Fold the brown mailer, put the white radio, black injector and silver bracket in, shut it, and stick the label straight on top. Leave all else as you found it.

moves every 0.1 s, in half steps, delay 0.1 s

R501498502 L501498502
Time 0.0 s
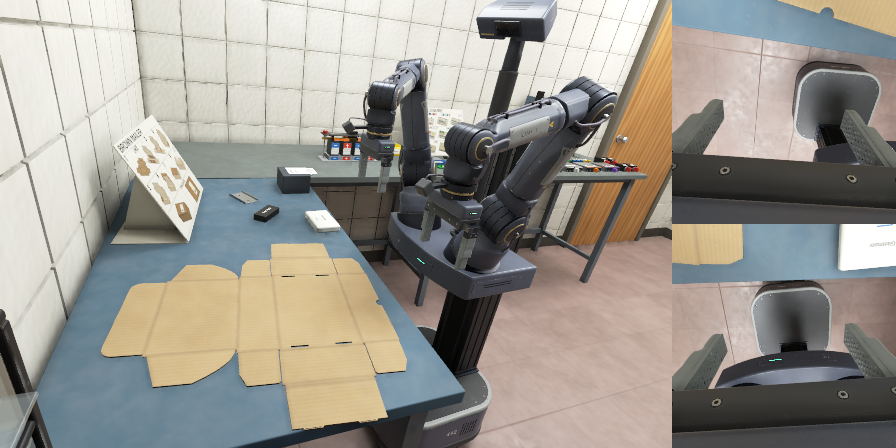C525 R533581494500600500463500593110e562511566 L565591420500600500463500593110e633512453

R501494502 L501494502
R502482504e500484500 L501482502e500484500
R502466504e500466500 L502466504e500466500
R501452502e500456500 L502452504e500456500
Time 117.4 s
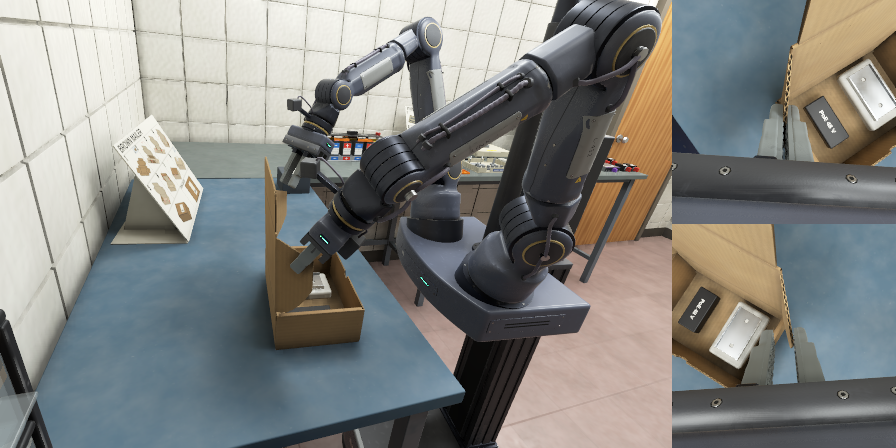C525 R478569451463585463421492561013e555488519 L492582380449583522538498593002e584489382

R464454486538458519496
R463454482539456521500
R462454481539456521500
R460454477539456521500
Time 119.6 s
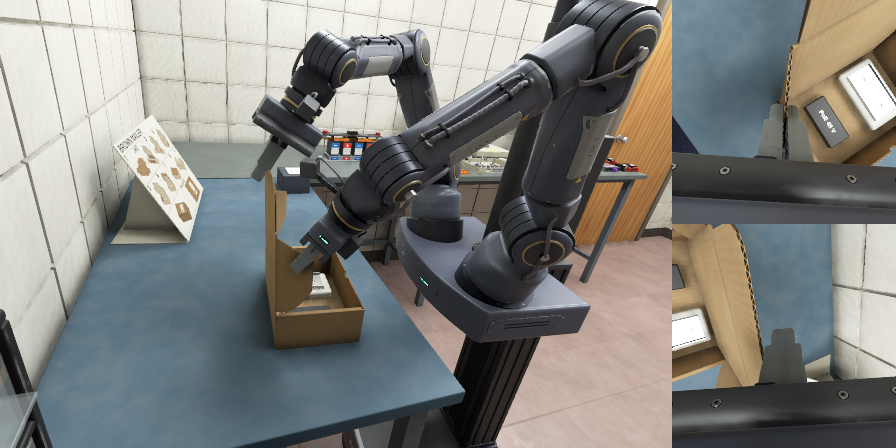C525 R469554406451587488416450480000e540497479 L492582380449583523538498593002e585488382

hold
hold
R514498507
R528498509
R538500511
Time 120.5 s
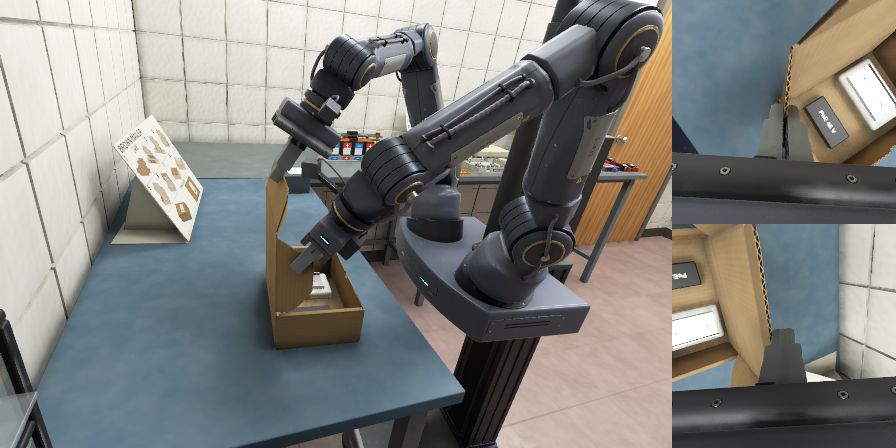C525 R479555409451586488416449480000e546493485 L492582380448582523538498592002e585489382

R536534510
R528540509500500500500
R523544507498500505500
R516548506496502515500
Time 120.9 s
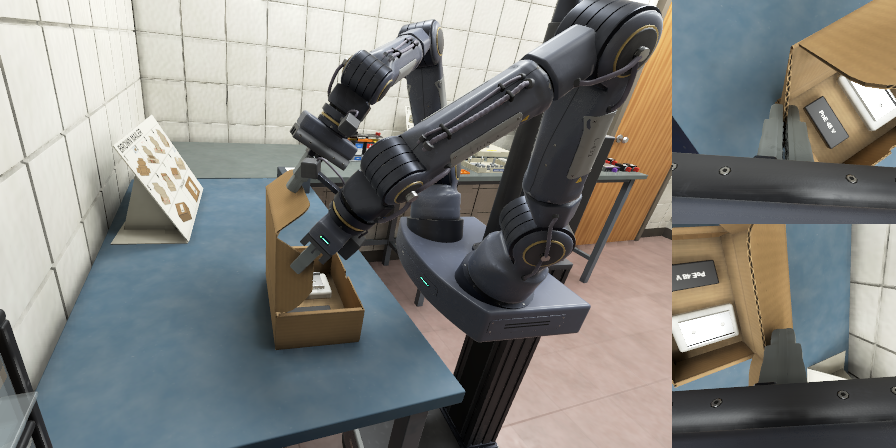C525 R486561411450586488417448480000e549491486 L492582380449583523538498593002e584489382

R509550505495502522500
R501548502495500527500
R494546501495500527500
R489538501494500525500 L501502502
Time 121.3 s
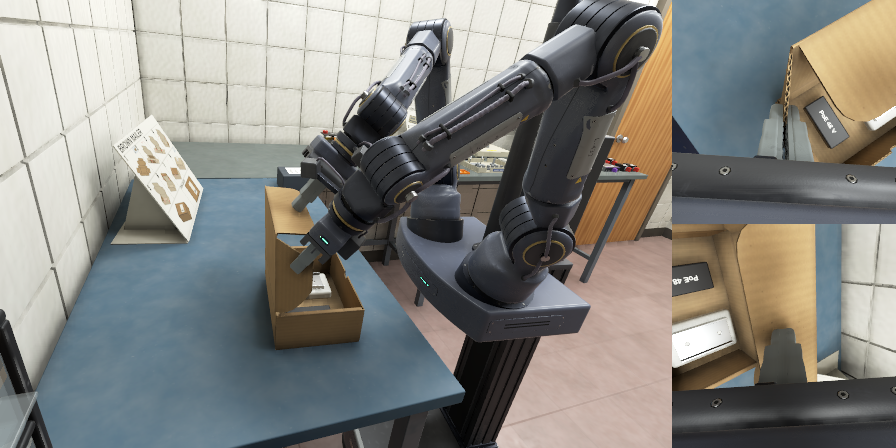C525 R487571411436575485427434483000e555490481 L492582380448583523538498593002e585489382

R488534499495500522500
R488526499496500515500
R491518500498498510500
hold
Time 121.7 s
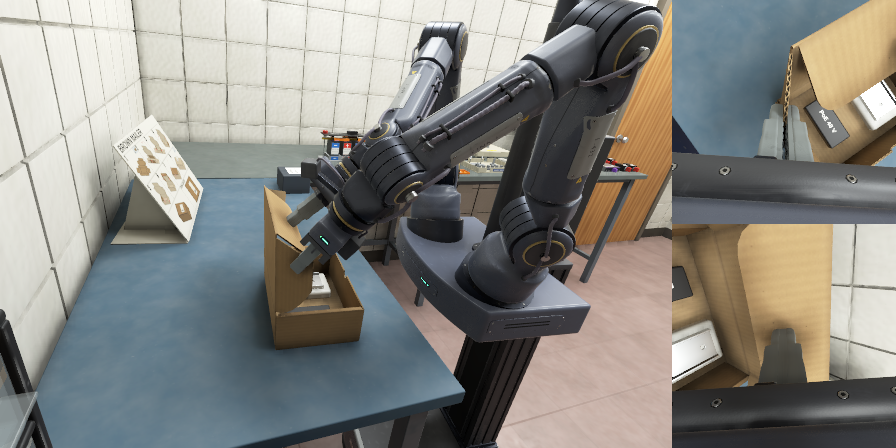C525 R485577410426565482437424485000e559491475 L492582380448583523538498593002e585489382

R501502502502500499500
R514484507504502485500
R527464509508502470500 L501502502501502497516
R529444510509500463500
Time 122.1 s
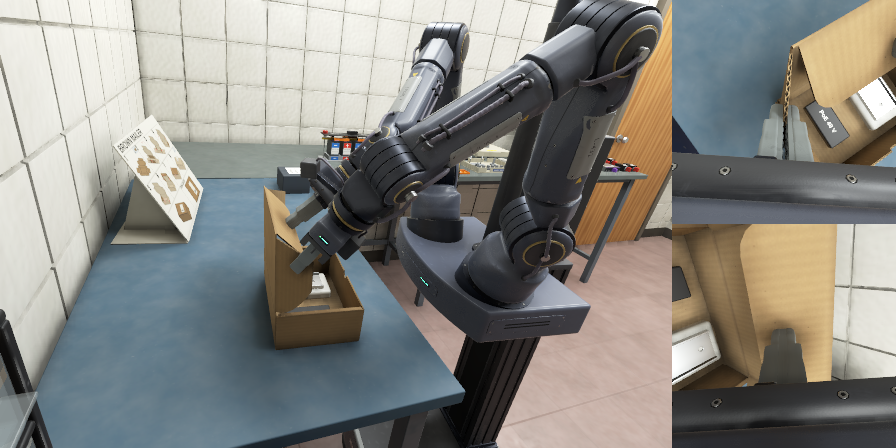C525 R486575411430569484432428484000e557490480 L492582380449583523538498593002e584489382

R525438515510500464500
R514440542506498471500
R500450575502498477510
R489472587488494475508
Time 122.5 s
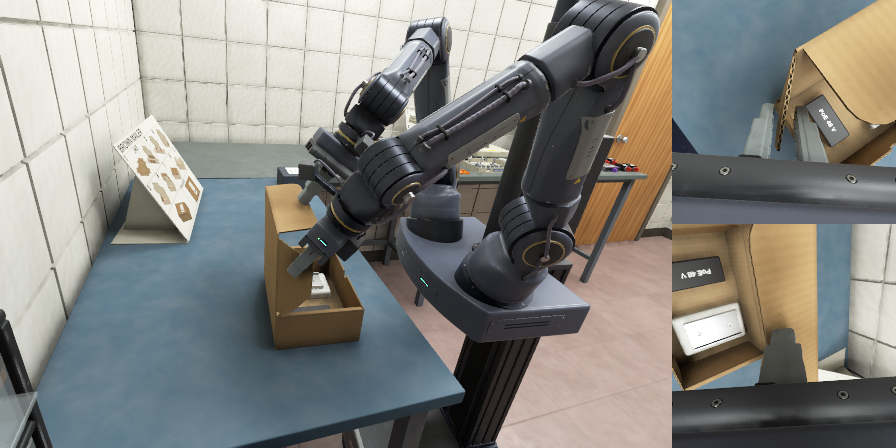C525 R490563417448585487418447480000e553488494 L492582380450583523538497592018e584489382

R482494579472490469513 L505494502
R479512572459490466500 L516470492497502499500
R479520563457488465515 L531448485500506500503
R479522563456488463500 L527450483506516504500
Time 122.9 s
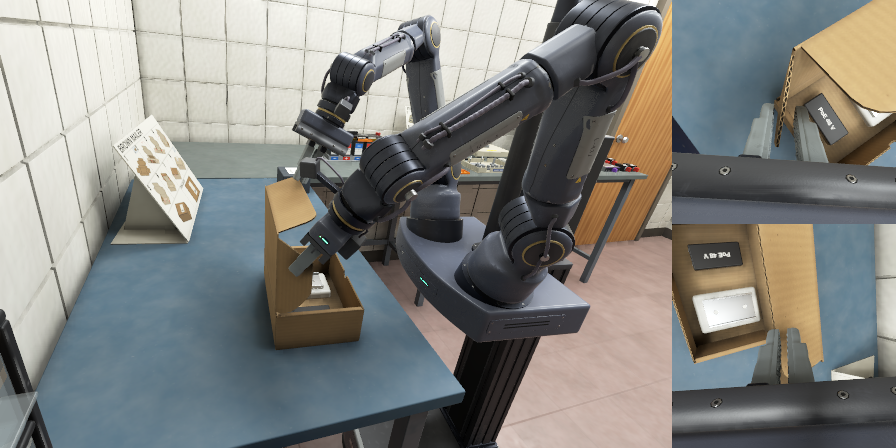C525 R486563433469589466409462484006e550489515 L494578379450583523539498592018e589488381

R477522562454488464515 L515470486511528508507
R477522558455486466500 L497488490517538512500
R475522563454486464507 L489498487521546516505
R475520563454486464500 L485502487523550520500
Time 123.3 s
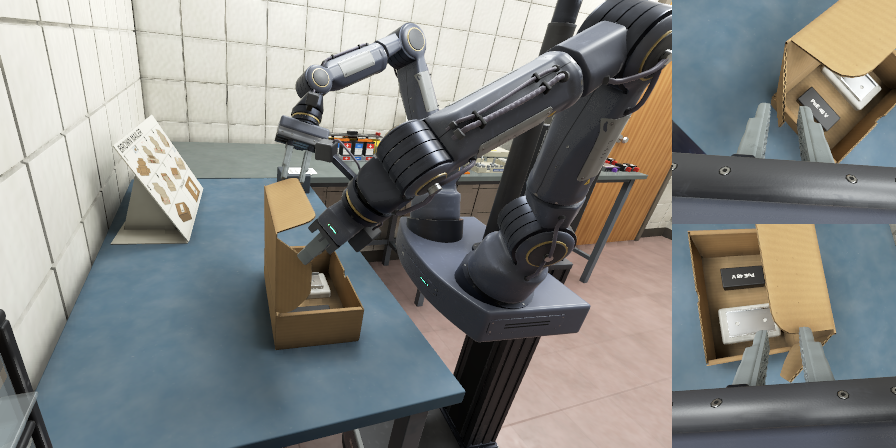C525 R481568446496577437403482484034e541495528 L496573376452577542559493580030e585490377

R473520559455488466509 L488504488523550520504
R471528545460488468500 L489506487525550519500
R466538523467490473514 L489508487525548519505
R459554489481494484500 L488512488524548517500
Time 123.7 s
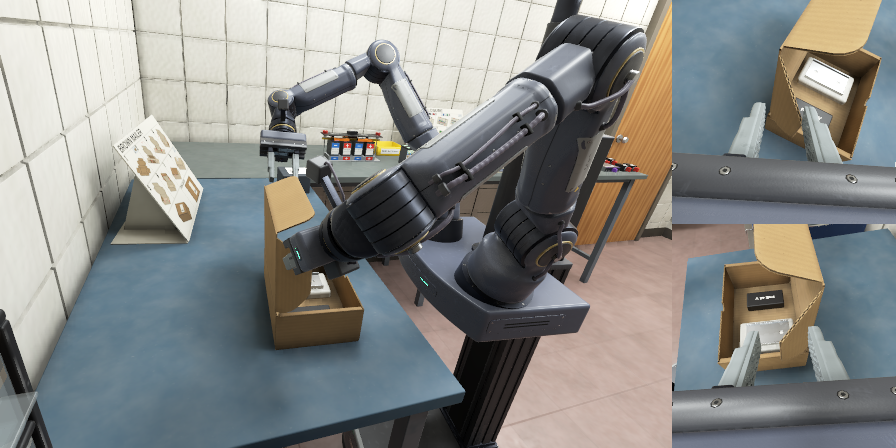C525 R475573457519553417402500478050e526510535 L492574373463561570585492552039e569501367

R459560466e435558476 L485518492521546516519
R475542470e459534475 L479534501515534513500
R492514488 L476544509510518506500
L485528511504506503500
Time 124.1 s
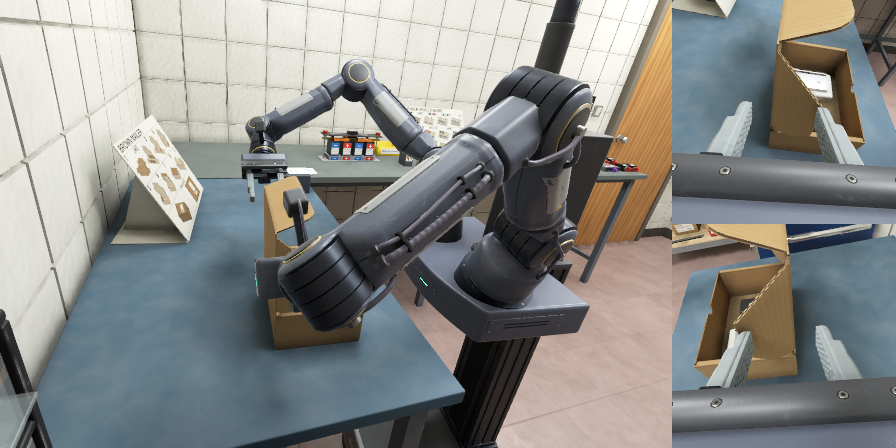C525 R467583452523547415403504476058e517518532 L488580372480548586597496525058e556515360

R504498503 L496510506501502502500
hold
hold
hold
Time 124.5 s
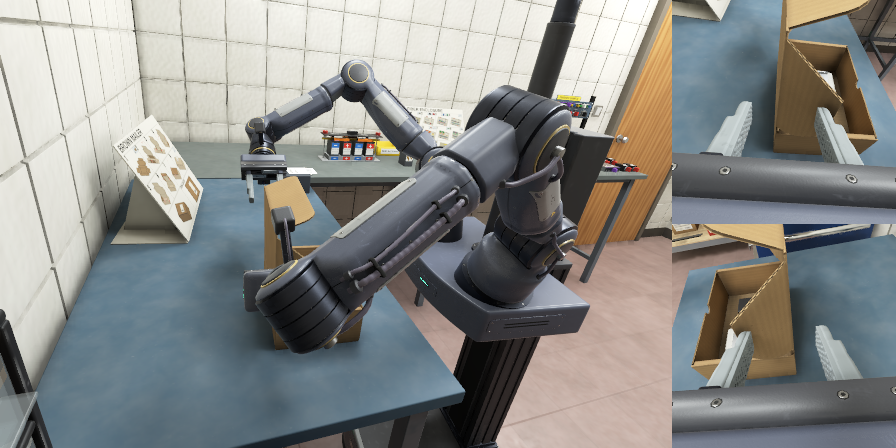C525 R468583452522547415403504477058e517517532 L486583373481547586597497523058e555516359

hold
R512498492497498504503 L514498515499498503503e508484512
R524498484497496508504 L523498529497496508504
R529500477497498512500 L521498539497496512500
R529500473497500512500 L514500540497498512500
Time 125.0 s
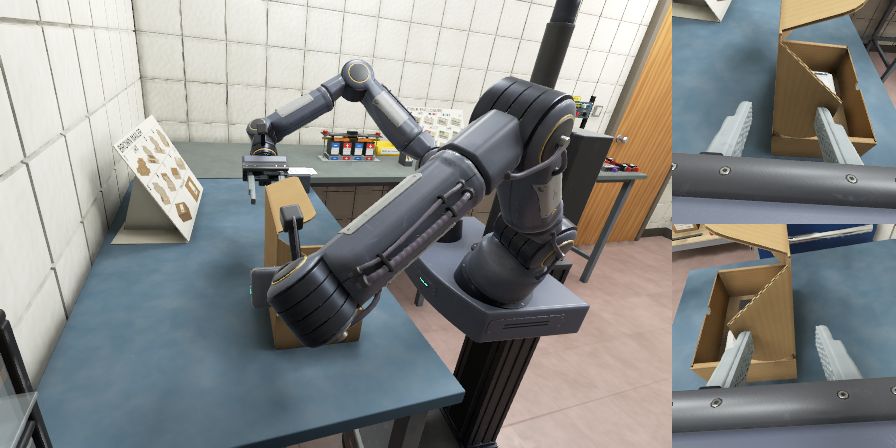C525 R470583450522547415403500475058e518516533 L489583376478547585597501525059e558511361

R523500469498500510500 L506500539498500510500
R517500470498500505496 L498500534498500505496
R514500473498500505500 L499500531498500505500
R516502477498500505488 L503500530498500505488
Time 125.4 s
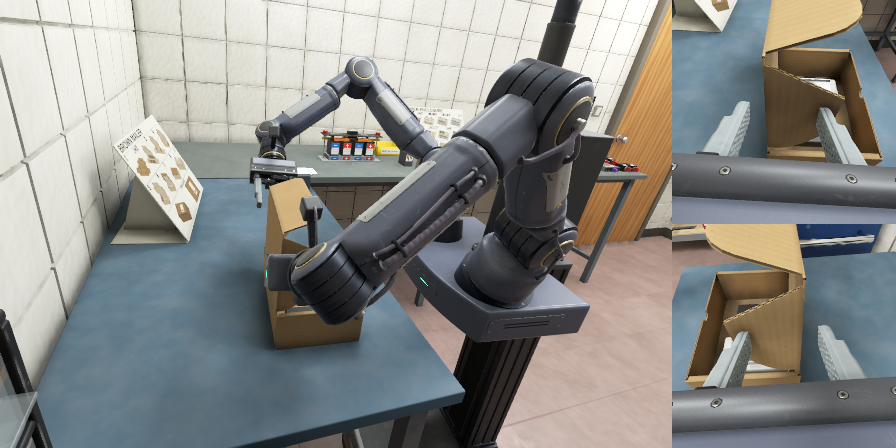C525 R475583443519547414403493475062e519515532 L490583384475547585597507525062e561508363

R521502488498500510500 L511502523498500510500
R525504497496500515488 L519504517496500515500
R529508504493500523500 L528508511493500523500
R532510507492500530500 L531510510492500530500
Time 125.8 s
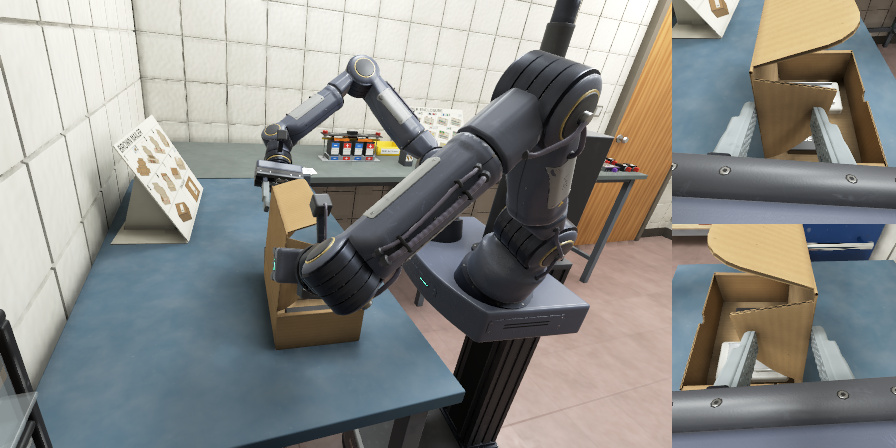C525 R478584441515546413405484475049e521514535 L492584388470546584595517525050e565505364

R533514509491500533500 L531514510491500533500
R533516509490500536500 L531516510490500536500
R530518508492500535500 L528518509492500535500
R525520506491500533500 L526520508493500532500e532510465
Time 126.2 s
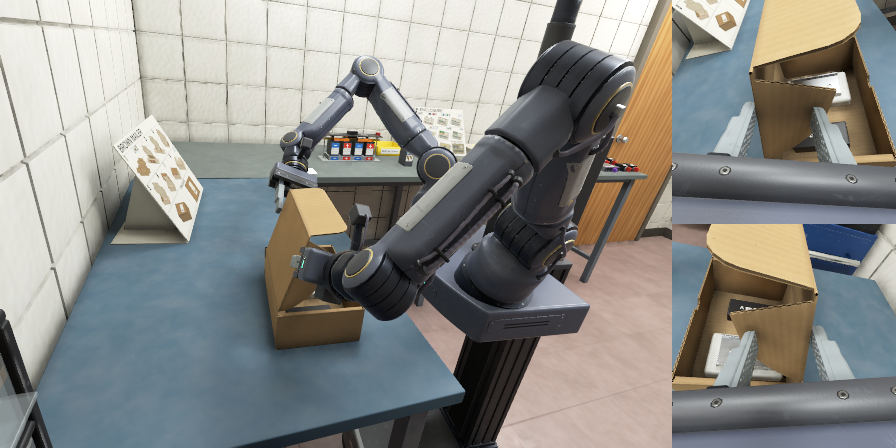C525 R484587442505544410410462477049e524514541 L498587390461544581590538523050e570503362

R520518504492500526500 L522522509494500525500e549530435
R515514504494500520500e497540539 L517520507495500518500e565546418
R512510501496500515500e497538535 L512510503494500516497e569554421
R512512501496500515500e497542535 L510508502494500516497e564558430
